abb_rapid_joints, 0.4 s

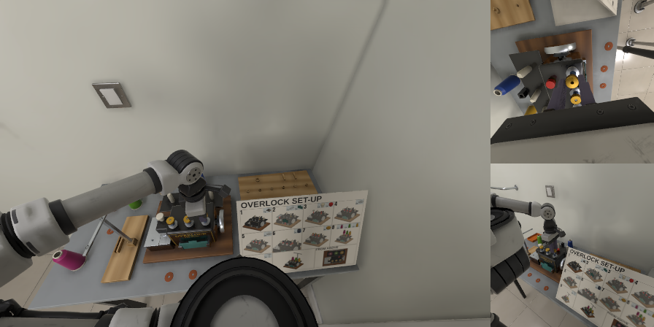R joints -97 108 92 141 80 75 -142, 517 132 204, 0 -1 -100, -99 -17 0, 24. Torso joints 663. Base. Camera 250 -1 715, 69 -1 -72, -1 -100 0
MoveAbsJ [-96.7,107.6,91.5,140.9,79.6,75.0,-142.5], vmax, fine, tool0;
g_MoveTo 23.6;
Set_torso [663.0];
Set_base [0.0,0.0,0.0];

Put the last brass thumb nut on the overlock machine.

MoveAbsJ [-96.3,106.9,93.9,141.1,82.0,74.0,-142.9], vmax, fine, tool0;
g_MoveTo 0.3;
